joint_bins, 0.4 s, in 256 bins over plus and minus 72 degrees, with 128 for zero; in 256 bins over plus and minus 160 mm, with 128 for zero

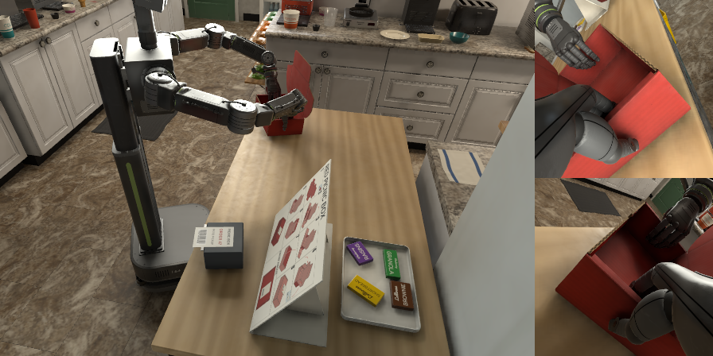R joints 80 37 -89 75 116 -62 -62, 565 -119 927, 0 0 -100, 1 100 0, 5, tips 13 29 104, 18 46 105, 2 46 105, -10 47 101, -23 46 92. L joints 88 36 -104 74 128 -56 -68, 565 119 925, -1 0 -100, 1 100 0, 5, tips 13 -31 104, 18 -48 105, 4 -49 105, -11 -48 103, -23 -48 92. Torso joints 732. Base. Camera 137 -1427 1757, 21 75 -63, 97 -25 3

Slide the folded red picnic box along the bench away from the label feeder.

127 128 128 128 127 130 128 0 127 117 132 128 133 130 128 133 130 128 128 128 128 130 128 126 126 129 124 128 126 124 0 127 140 133 129 122 130 128 125 130 128 125 129 128 126 129 128 128 128 128
